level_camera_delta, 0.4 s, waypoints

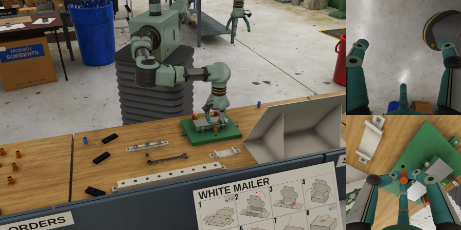R 166 708 1085, -1 100 1, -33 -1 94, 12, tips 0 -13 146, 12 7 147, -13 8 146. L 394 553 1937, 0 100 0, -35 0 -94, 142, tips 0 82 147, 71 -41 147, -71 -41 147. Base. Camera 788, -2 52 86, 100 3 0

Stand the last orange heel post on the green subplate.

R500516500500500500488t500507497i489494494m509494495 L500500500500500500500 B500500500
